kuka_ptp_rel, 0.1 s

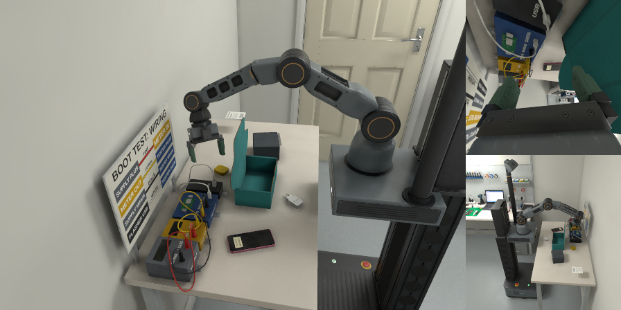R joints -1 53 65 22 77 -131, 605 74 1013, -22 36 -90, -83 -55 -2, 94. Torso joints 583. Base. Camera 306 1020 1682, 18 -81 -56, -98 -19 -4

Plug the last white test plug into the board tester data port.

END
